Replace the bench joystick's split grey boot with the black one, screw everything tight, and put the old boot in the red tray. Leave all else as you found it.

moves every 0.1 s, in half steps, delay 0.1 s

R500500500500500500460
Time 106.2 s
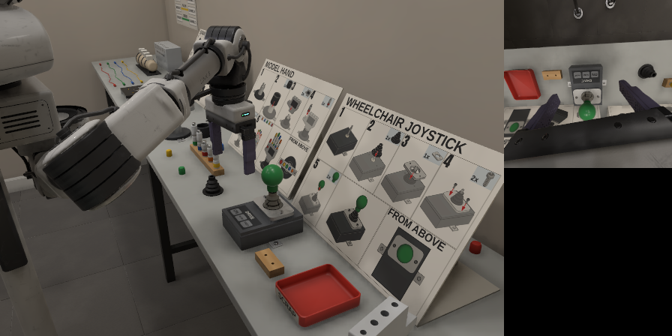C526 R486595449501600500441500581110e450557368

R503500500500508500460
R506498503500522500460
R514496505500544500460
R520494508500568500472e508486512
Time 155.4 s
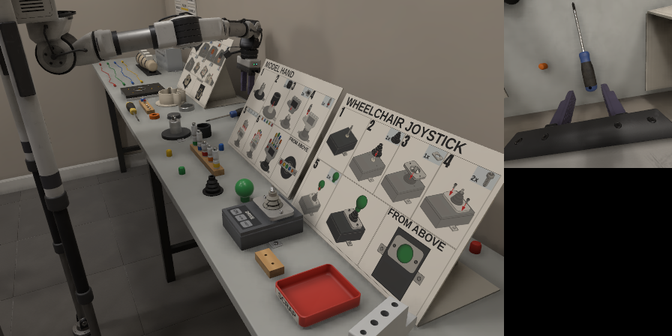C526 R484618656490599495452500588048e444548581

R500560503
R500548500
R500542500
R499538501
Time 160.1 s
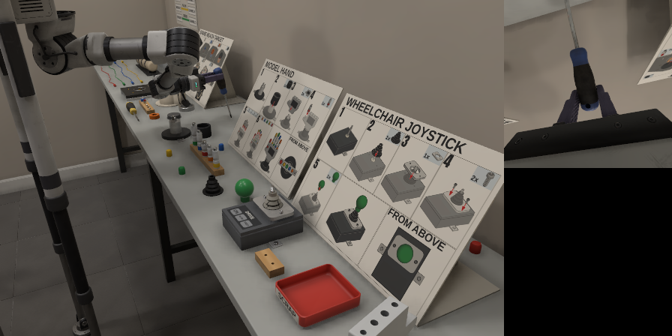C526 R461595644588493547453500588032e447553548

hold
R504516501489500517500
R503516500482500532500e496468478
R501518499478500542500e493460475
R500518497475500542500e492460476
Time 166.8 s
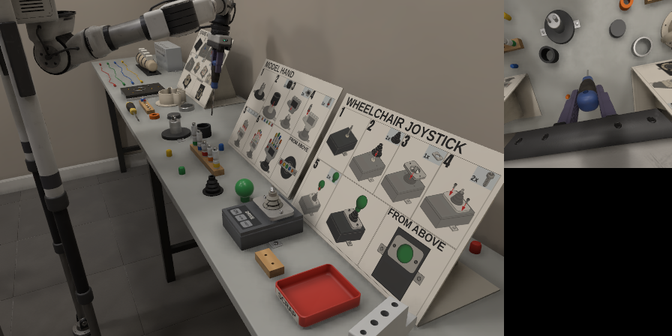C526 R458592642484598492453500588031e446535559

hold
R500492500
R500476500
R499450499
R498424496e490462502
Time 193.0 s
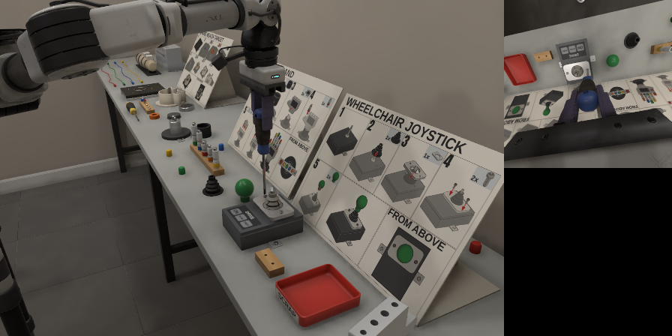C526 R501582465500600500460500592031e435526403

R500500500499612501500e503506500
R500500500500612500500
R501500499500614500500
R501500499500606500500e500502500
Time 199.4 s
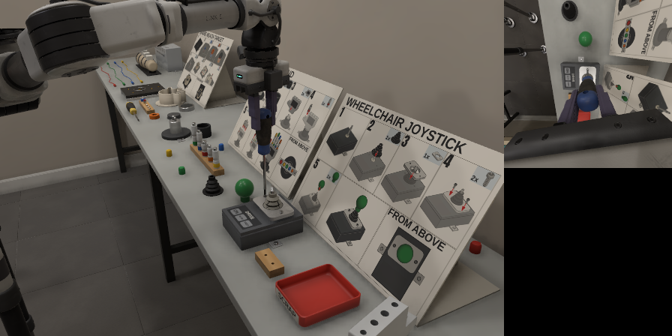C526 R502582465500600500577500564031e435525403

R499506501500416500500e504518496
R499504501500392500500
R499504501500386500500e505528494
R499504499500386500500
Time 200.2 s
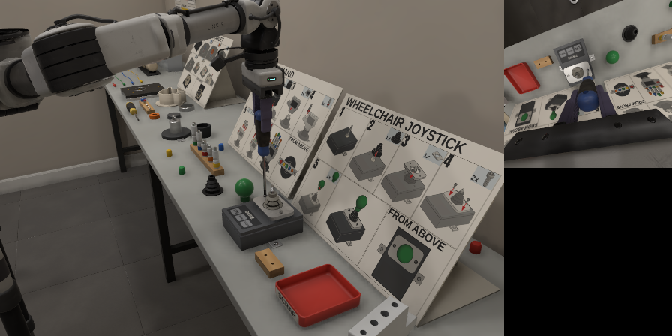C526 R501583465500600500455500589031e436531402

R500504500500386500500
R499504499501384501500e504524496
R499504499503384500500e504524496
R499504499503384500500
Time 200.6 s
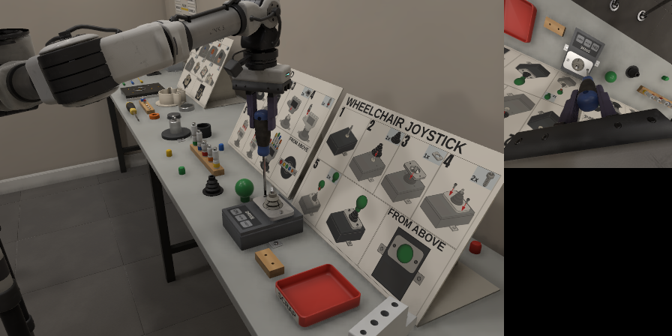C526 R501583465500600500405500531031e438535401

R500504500501384501500e504520498
R500504500500384500500
R500504500500386500500e504514501
R500504500501386501500
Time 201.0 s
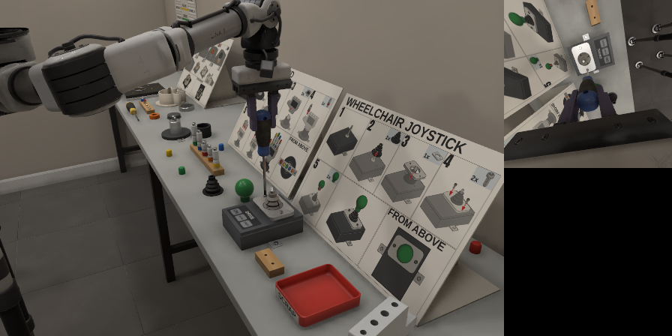C526 R501583465500600500411500455031e438539401

R500504500501384501500e503516500
R500504500501384501500
R500504500501384501500e501502501
R500504500500384500500e497484500
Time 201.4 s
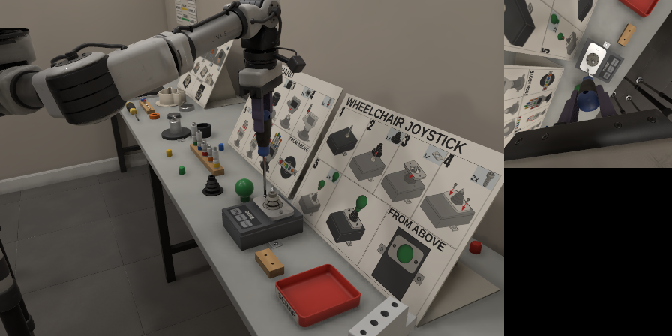C526 R502583465500600500469500405031e439542401

R499504501500384500500e497486500
R499504501500386500500
R500504500500394503500e503514500
R500504500500428503500
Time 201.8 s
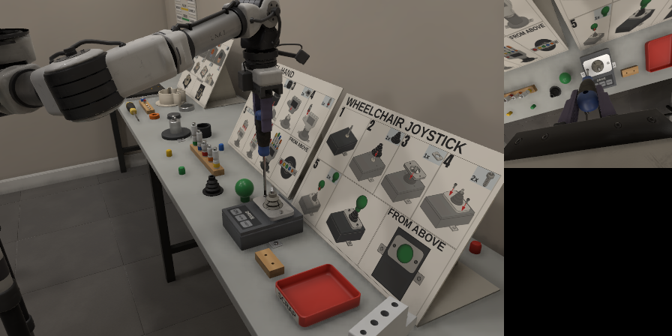C526 R502583465501600500545499411031e439540401

hold
hold
hold
R500498500
R500492500500506503500
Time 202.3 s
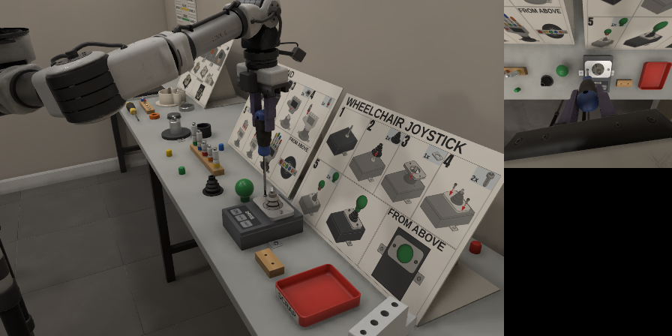C526 R502583465501600500563499423031e439541401

R500490500500544503500e500490503
R497494500499584501500e496480502
R497498500500608500500
R497498500500612500500e494484497
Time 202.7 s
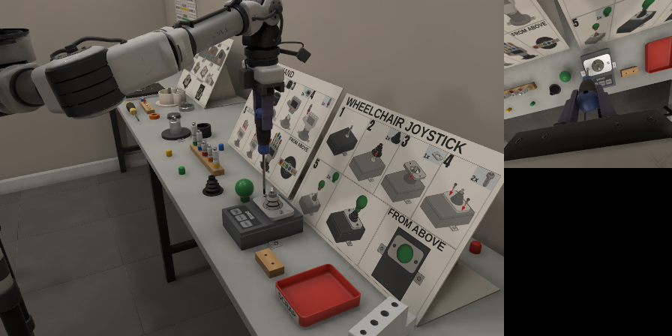C526 R502582465500600499530500405031e439540402

R500498500500612500500
R500500500499612501500e494478500
R499502499499614501500
R499500499499614501500e494480500
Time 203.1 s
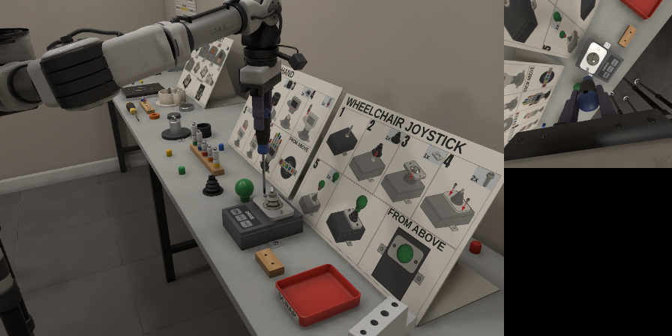C526 R501582465499600500455500411031e438536401

R500498500500614500500
R499498501500612500500e493476502
R499500501500612500500
R500500500499614501500e493472505
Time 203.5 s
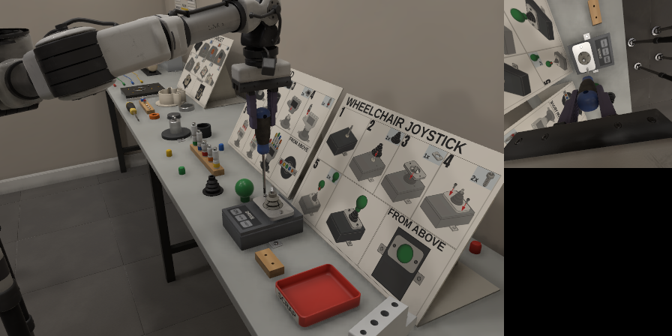C526 R501582465500600500405500469031e437533401

R501500501499614501500
R501498501500614500500e495472506
R500500503500612500500
R500498500500612500500
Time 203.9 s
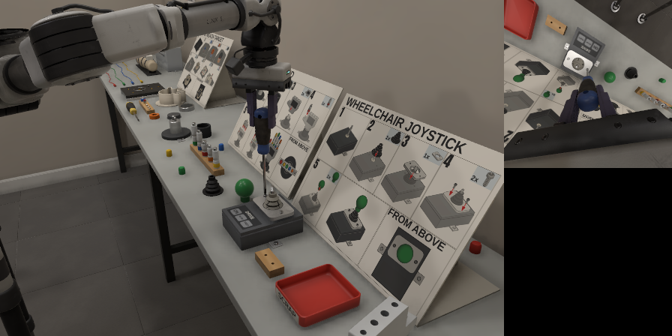C526 R501582465500600500411500546031e436528402

R500500500500612500500e500500500
R501498501500614500500
R501500501501614501500
R501500501501614501500e501502501
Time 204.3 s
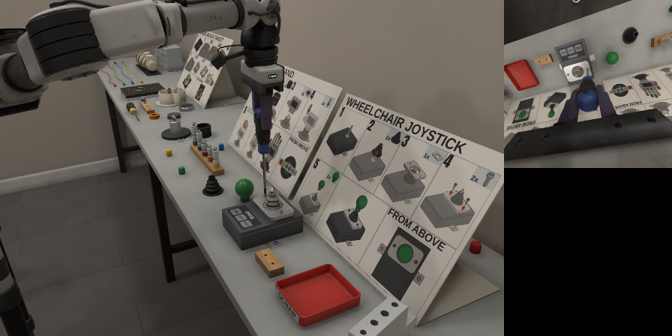C526 R501582465500600500469500595031e435526403

R500500500500612500500
R500500500499612501500
R501498499499614501500e503504500
R500500500500606500500
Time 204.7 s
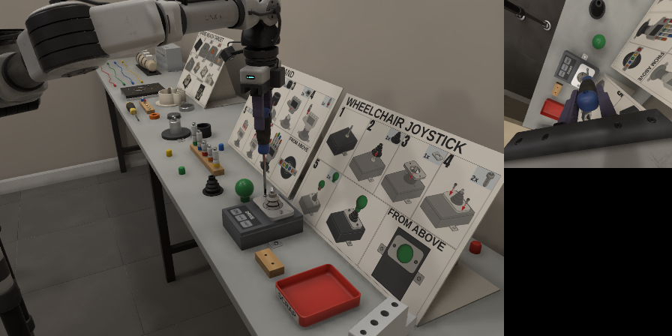C526 R502582465500600500545500589031e435525403

R500506500500570500500
R500512500500522500500
R500508500500462500500
R499504499500416500500e504520496
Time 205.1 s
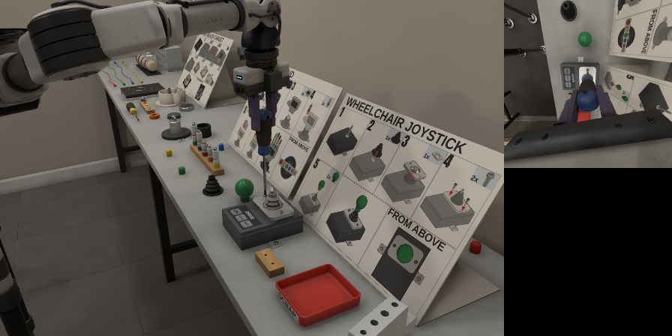C526 R502583465501600500575500566031e435526403

R499504499501392501500
R500504500500386500500e504522496
R500504500500384500500
R499504501500384500500e501508499
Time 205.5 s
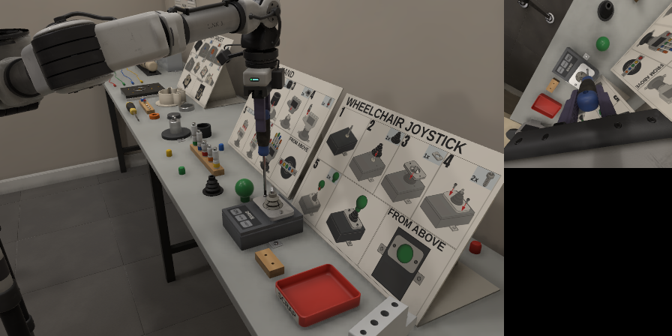C526 R501583465500600500512500599031e436530402

R499504499500384500500
R499504499501384499500e501512496
R499504499501384501500
R500504500501386501500e504518498
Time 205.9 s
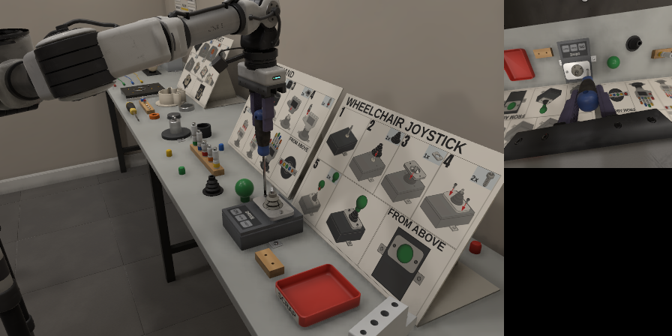C526 R501583465500600500438500578031e437533401

R500504500500386500500
R500504500501386499500e504520498
R499504499501384499500
R499504499501384501500e504520498
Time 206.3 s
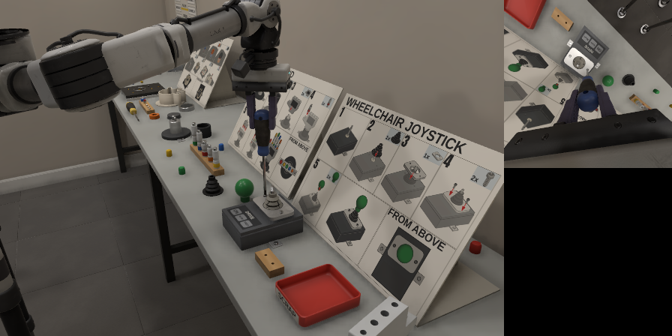C526 R501583465500600500401500512031e438537401

R500504500501384501500
R500504500501386501500e504514501
R500504500501386501500
R500504500501384501500e501514499
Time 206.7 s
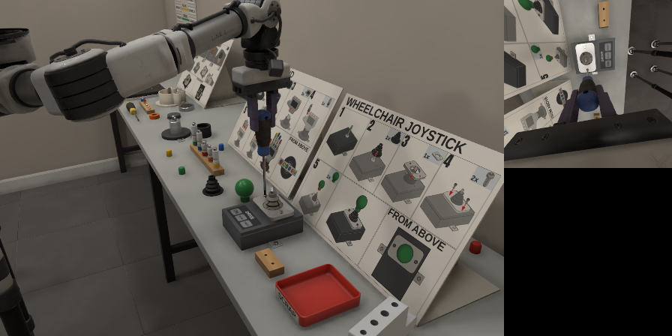C526 R501583465500600500421500438031e439540401

R500504500501384501500e503504503
R500504500501392501500e496484499
R499504501500428500500
hold
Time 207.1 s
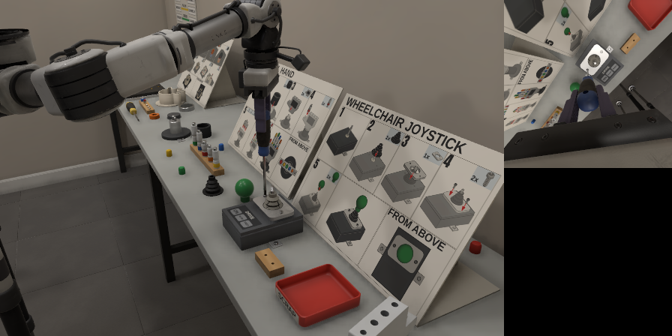C526 R502583464500600500485500401031e439540401

hold
hold
R500492500501504501500
R500480500501512501500e497482503
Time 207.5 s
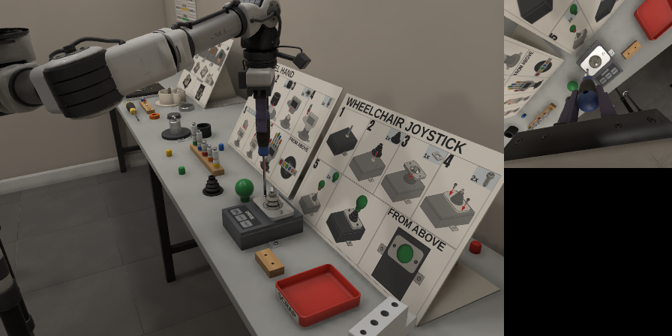C526 R501583465501600499491500400031e439540401

R500472500500538503500e497472506
R499470501500566503500e497472506
R500470500500590500500e496472504
R500468500500602500500e493468505
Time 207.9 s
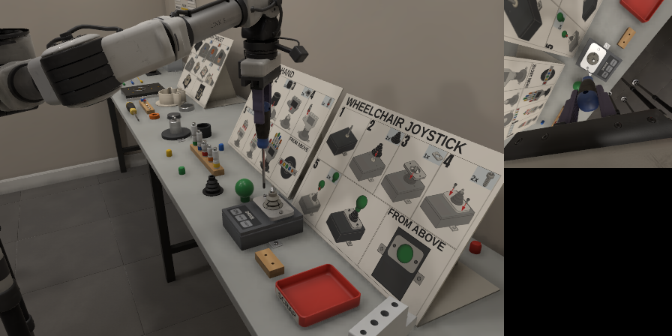C526 R501578465499600500460500409031e438535402

R501468499500608500500e492462506
R500468497499610501500e492462506
R504472493499608501500e490464505
R505474488500608500500e489466503
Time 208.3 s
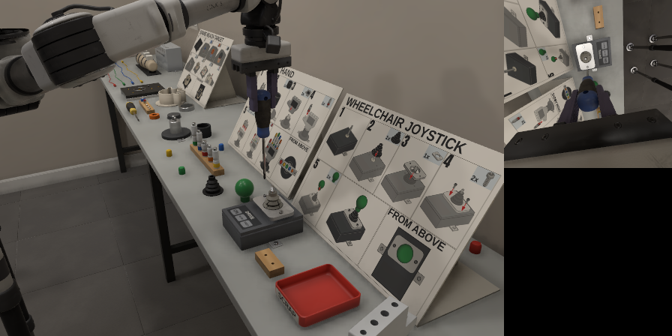C526 R502571464500600500408500460031e437528403

R508482485500608500500e487470502
R508488485500608500500e489472503
R511492483499608501500e487472505
R512494478500610500500e493490499
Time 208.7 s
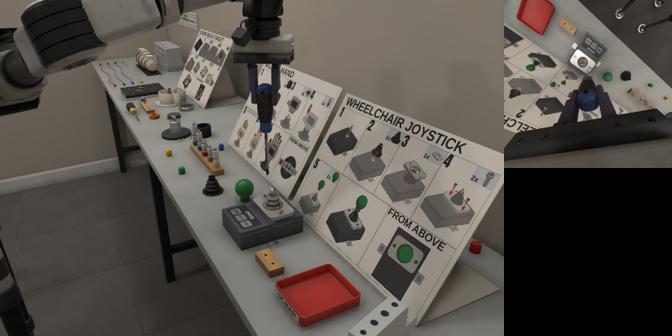C526 R503568462500600500406500533031e434522404

R513496474500610500500e497504494
R513498474500610500500e496500496
R514500472500610500500e496492499
R514500472500610500500e498504496
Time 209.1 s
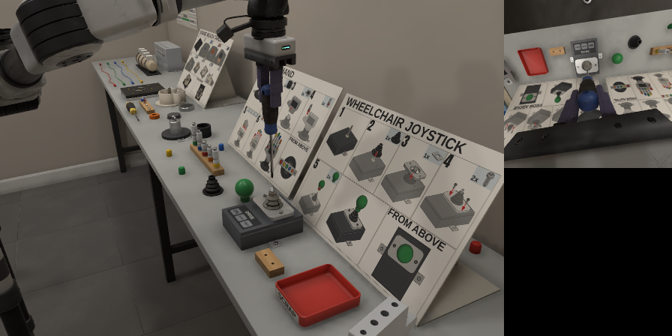C526 R506567456500600500455500589031e433521403

R514500472500608500500e498504496
R513504474501608501500e496496499
R512504478500610500500e500504497
R509508481500610500500
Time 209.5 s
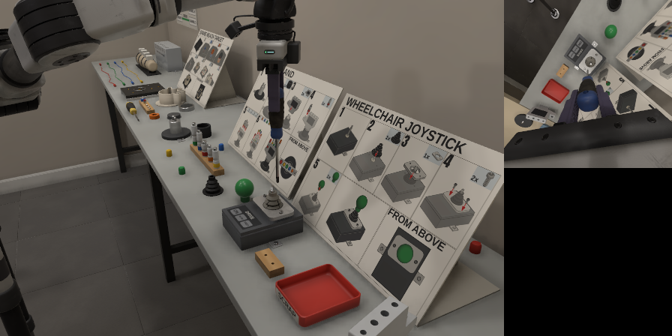C526 R509568451500600500529500596031e432520403

R508514485500610500500
R508522485500610500500
R505526491500608500500e503516494
R503532494500608500500e503514494
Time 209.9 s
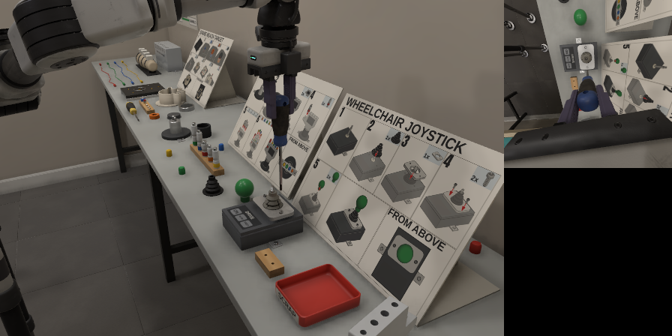C526 R510571448501600500587500549031e432521402

R501534499501610501500
R500534500501608501500
R500532500500596500500e499494501
R500528500500582500500e497490503
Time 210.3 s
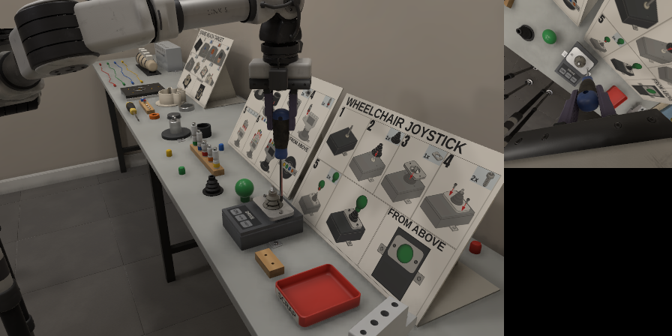C526 R510578448500600500597500477031e433523401

R500518500500560500500
R500512500500538500500
R500504500500518500500
hold
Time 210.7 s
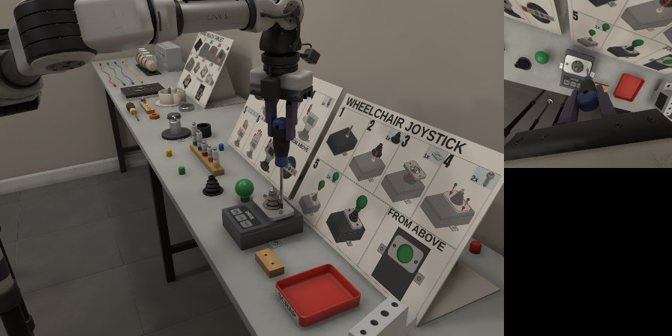C526 R511582448500600500582500443031e432522402

R500500500500502500500
hold
R500500500
hold
R497504500
R497506500
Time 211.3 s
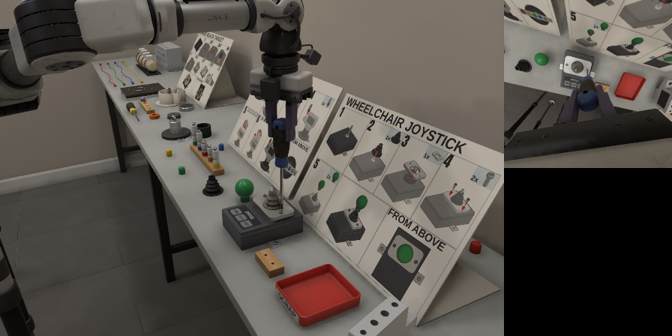C526 R510582448500600500581500442031e432522402

R497510500
R500510500
R500510500
R500508500
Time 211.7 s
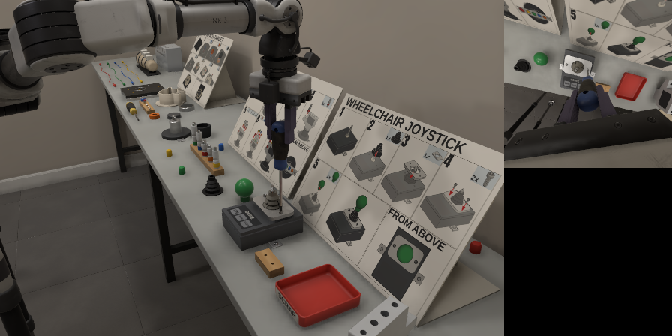C526 R510583448500600499581499442031e432523401

hold
R500508500501476501500
R501508501500432500500e504516496
R501508501500396500500e505522494
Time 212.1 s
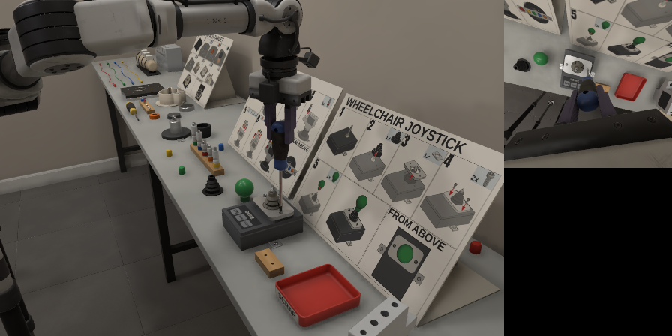C526 R510583448500600500584499446031e432523401

R501508501500382500500e507528493
R500508500500380500500e505528491
R500508500500380500500e502526491
R500508500500380500500e505526494
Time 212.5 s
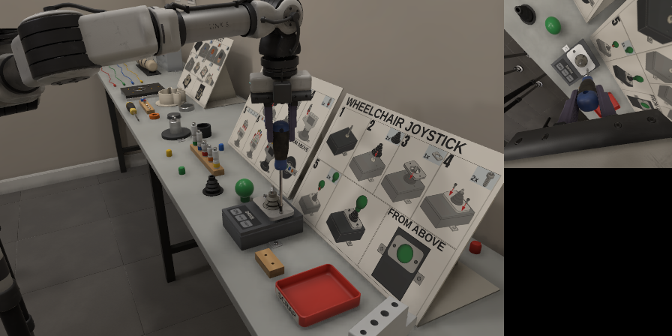C526 R510583448500600499598500518031e433528400

R500506500500380500500e503524494
R500506500501380499500
R500506500501380499500e503522494
R500506500500380500500
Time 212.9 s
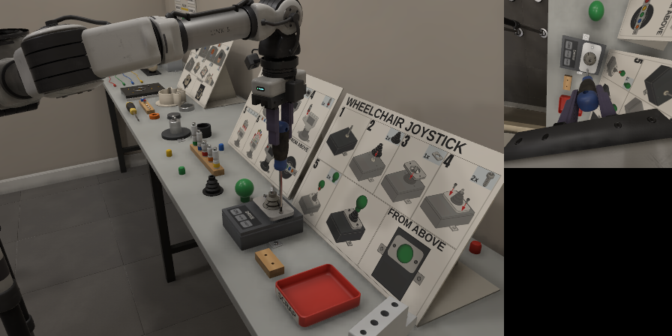C526 R510584448500600500554500584031e434532399

R499506501500380500500e503516497
R499506501501382499500
R500506500501382499500e501518496
R500506500501380499500
